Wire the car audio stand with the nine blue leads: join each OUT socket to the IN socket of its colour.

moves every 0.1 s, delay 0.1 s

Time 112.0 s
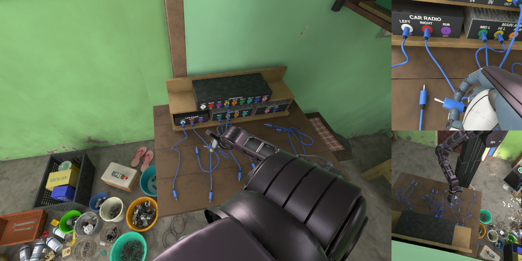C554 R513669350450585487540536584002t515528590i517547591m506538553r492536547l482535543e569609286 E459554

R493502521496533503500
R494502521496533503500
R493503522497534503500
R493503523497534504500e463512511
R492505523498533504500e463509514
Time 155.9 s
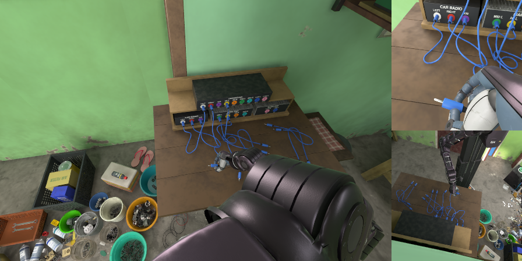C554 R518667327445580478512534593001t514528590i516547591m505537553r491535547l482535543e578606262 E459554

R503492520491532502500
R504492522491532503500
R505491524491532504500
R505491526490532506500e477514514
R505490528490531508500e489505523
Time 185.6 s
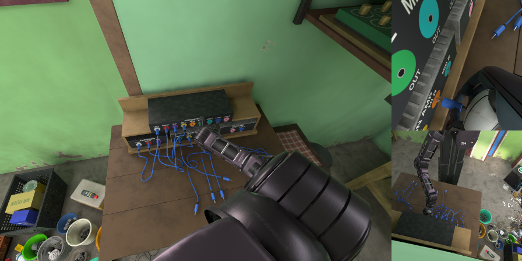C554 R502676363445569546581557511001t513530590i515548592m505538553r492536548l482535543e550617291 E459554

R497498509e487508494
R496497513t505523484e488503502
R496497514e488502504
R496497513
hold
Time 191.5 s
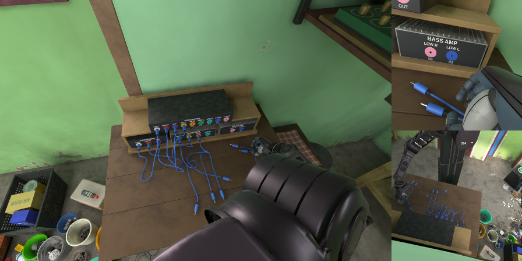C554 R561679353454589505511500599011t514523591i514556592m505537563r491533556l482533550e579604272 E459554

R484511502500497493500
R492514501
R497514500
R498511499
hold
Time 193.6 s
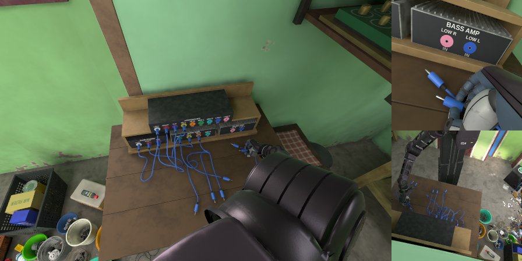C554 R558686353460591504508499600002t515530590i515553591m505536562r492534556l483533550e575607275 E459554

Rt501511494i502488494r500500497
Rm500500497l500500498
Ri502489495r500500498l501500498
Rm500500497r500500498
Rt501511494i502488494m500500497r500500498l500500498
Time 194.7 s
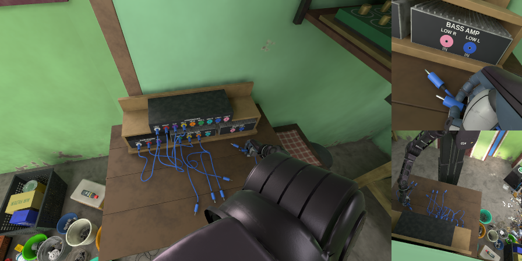C554 R558686353460591504508499600000t515531589i515550591m506537553r492534549l482533544e575607275 E459554

R514492498
R516479498499503500500t501510495i502490495m500501500r499501499l500501499e521480499
R512469497497505500500t500506497i501493497e531467500
R500473497496508501500t500505498i501494498e525472500
R487484497495510502500t500506497i501493497r500501499
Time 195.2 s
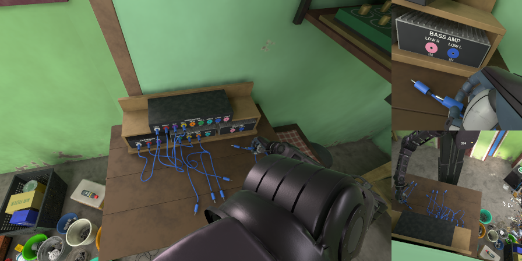C554 R564677352460592503512502599001t515531590i515550591m506538553r491535547l482535543e582600274 E459554

R481489498495513502500t500508496i501492496
R482490498494514501500t501509495i502491495
R479490498493517501500t501511494i502489494r500501500
R472490497491522503500t501512493i502488493
R465490496489528505500
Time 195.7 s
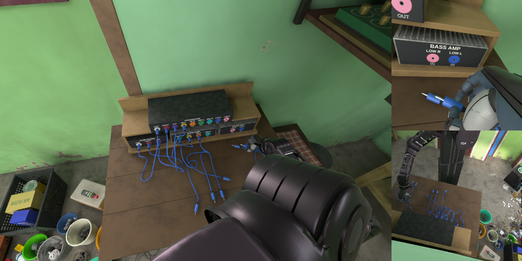C554 R553671351457590504541515590001t515530590i516550591m506538553r492536547l482535543e575609264 E459554

R462491496488530506500t501513493i502487493
R461494496488531507500
R461497495489530509500e457523503
R461500495491530510500e458519503
R461502494492530511500t503509495i502491495e466513505
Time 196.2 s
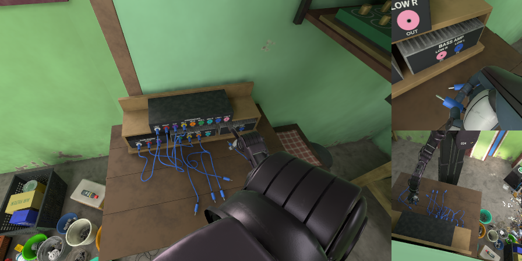C554 R534668349448585513576538553001t514531590i515550592m506538553r492536547l482535543e553622264 E459554

R461505495493530512500t502505498i501494497e476508507
R461507497494530512500e483505509
R466512505496526511500e483504514
R474517519498517508500t501506497e480503522
R483517528499509504500e481500528
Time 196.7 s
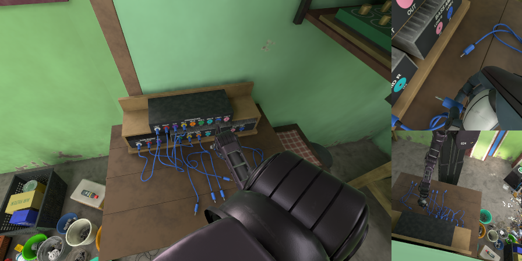C554 R517673352443576531582556512001t515530590i515550592m506538553r492536547l482535543e542625270 E459554

R490511528t501507496i501493496
R495505521t501509496i501492496
R498501510t501510495i502491495
hold
Rt501508496i501492496
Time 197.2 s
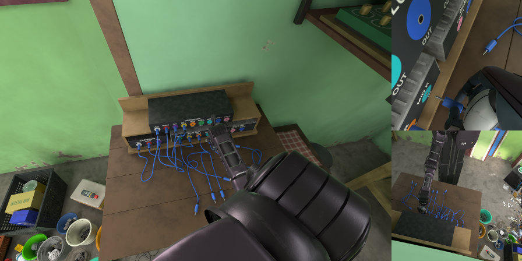C554 R514676361443576532581557509001t515530590i515550592m506538553r492536547l482535543e538624278 E459554

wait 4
R500500499
hold
hold
hold
R498501503504500500500
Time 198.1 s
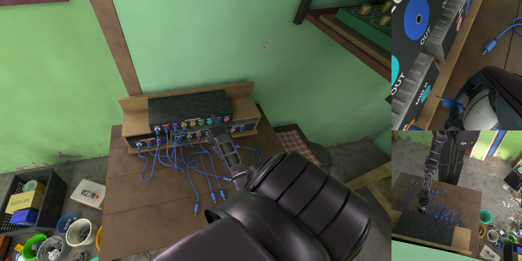C554 R514676361443576532581557509001t515530590i515550592m506538553r492536547l482535543e538624278 E459554

R496501507508500501500
R496501507
R498500505
R499499503
R499497502
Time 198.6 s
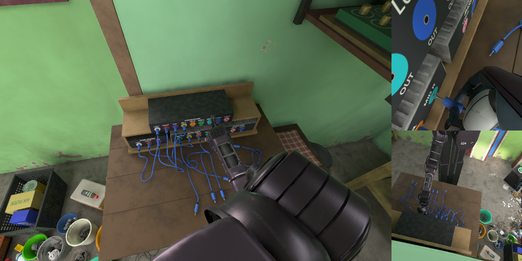C554 R513677364442573538581557513001t515530590i515550592m506538553r492536547l482535543e537625278 E459554

R499496501
hold
R499499501t502509496i502491495
R499500502
R499500502
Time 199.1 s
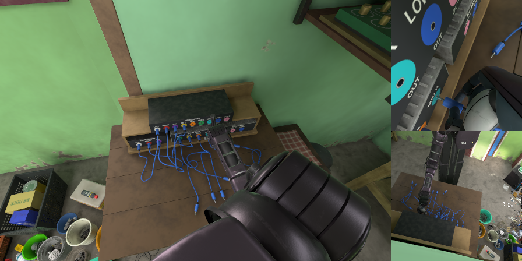C554 R513676364442573538581557513001t515530590i515550592m506538553r492536547l482535543e537624279 E459554

hold
Rt502510495i502490494
Rt502512494i502488493
Rt502513493i502487492
hold
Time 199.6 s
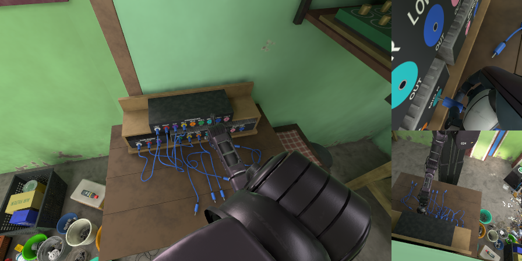C554 R513676365442573538581557513001t515531590i517550592m506538553r492536547l482535543e537624280 E459554

hold
hold
R499500501507504501500
R499499503513507502500t503518488i504482488e501503487
R498498506511505502500t504521485i505480485
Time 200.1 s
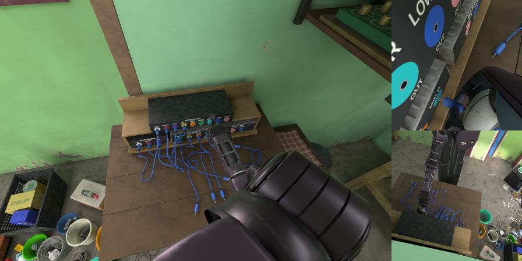C554 R513676365443570544581557514001t514531590i515550592m506538553r492536547l482535543e536625276 E459554

R497498510505502501500t505523483i506478482
R496498512
R496498513t505523483i506477482
R496498511
R497499508
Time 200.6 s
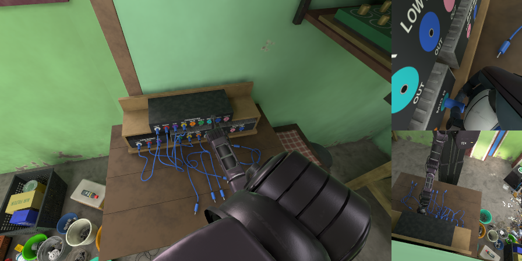C554 R513675369444566550581557515000t513531590i515550592m506538553r492536547l482535543e536625279 E459554

R499499503
R500499498
R500500497
hold
Rt504522485i505478484
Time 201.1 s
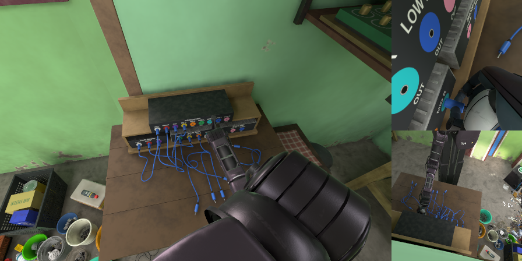C554 R513675368444566550580557515000t514531590i515550592m506538553r492536547l482535543e536625276 E459554

Rt503518488i504481487m500500499
Ri504482488
Rt503516490i503483489m500500501
Rt502507495i502492494m500499504r500499503l500500502
Rt501496499i500502498m500497507r500498507l501498506
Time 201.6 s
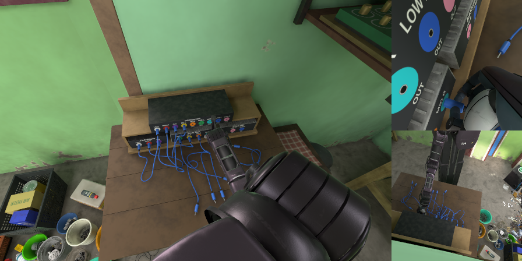C554 R513675368444566550581557515000t514531590i516550593m506538553r492536547l482535543e536625277 E459554

Rt500492501i499506499m500499506r500498505l500499504
Rt500491502i499506500m500500505
Rt500494501i499504501m500501504r500500502l500500501
Rt500498499i499501500r500500503
Rt500501499l500500501
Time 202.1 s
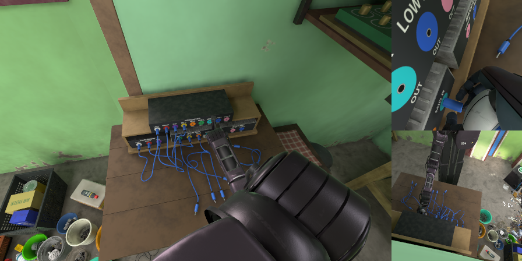C554 R513675368444566550581557515011t515522591i515556592m506536562r492534554l482533548e536625277 E459554

Rr500500503l500500501
Rr500500503l500500501
Rl500500501
Rm499500501l501499501
R502495495500499500500
R508486487500498500500r499500500
R513481478500493500500
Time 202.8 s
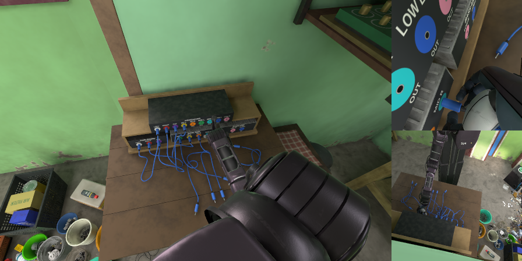C554 R515673365443566549580557516010t515524590i514556591m505536563r492534557l483533550e539625274 E459554

R515481471500485499500r500500498e540493478
R512486471501476498500e548488483
R507491477501469496500e549483494
R504496484502466496500e547479505
R502498489502465496500e543475512
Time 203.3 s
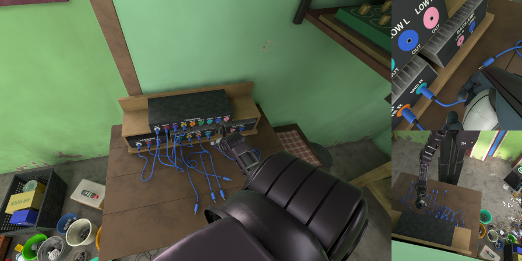C554 R519667353431569523569553549010t515524590i514556591m505536563r492534556l482532550e560619268 E459554

R501499491503464496500
R500499492503464496500
R500499492503465496500
R500499492504465497500
R499500492505465497500
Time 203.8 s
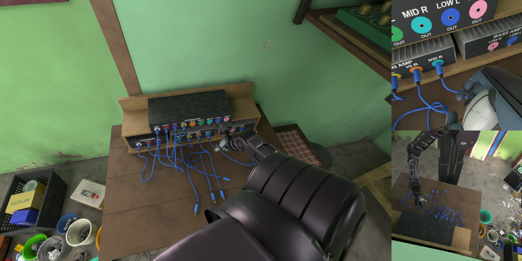C554 R520667347434573483529546584010t515524590i514556591m505536563r492534556l482532550e576605279 E459554

R498500493505465498500
R498500493505464498500
R498500493505465499500
R497500492505465500500
R497500491505464501500
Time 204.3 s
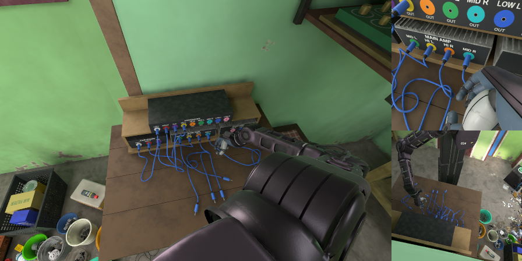C554 R520667342456578455475537589010t515524590i514556591m505536563r492534556l482532550e580595291 E459554

R497500491505464501500
R497501491505464502500
R497501491505464502500
R497501490505465503500
R497501490505465503500
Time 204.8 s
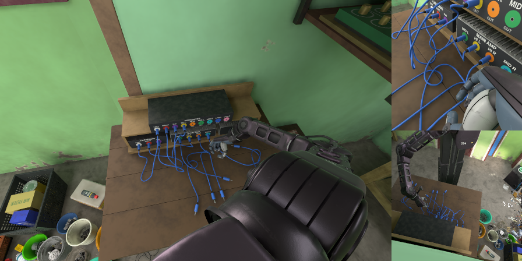C554 R520668337485581444426529561010t515524590i514556591m505536563r492534556l482532550e574597298 E459554

R497501490504464504500
R498501490503464504500
R498501489502464505500e484499518
R497501489502465505500e485493522
R498501490502465505500e485491523
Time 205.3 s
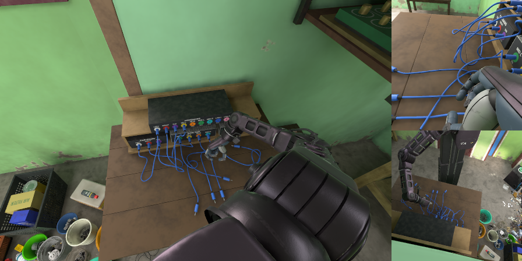C554 R520669332513584448402519506010t515524590i514556591m505536563r492534556l482532550e567597306 E459554

R498502490501465505500e483492522
R499502489500465505500e482493520
R499502489499465505500e480494518
R499503488499465505500e479495517
R498504488498465505500e478494517
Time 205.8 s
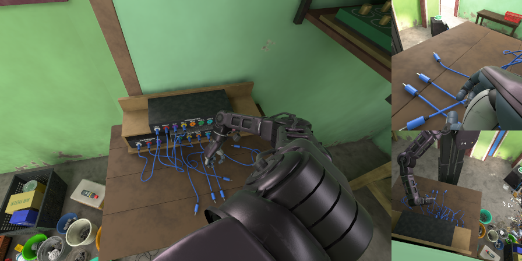C554 R520670327534587463416510447010t515524590i514556591m505536563r492534556l482532550e557594316 E459554

R498505488498465504500e476492518
R499507488497466504500e474492518
R500508489497468503500e474494514
R501511491497474502500e476500509
R501513492497480501500e478505504
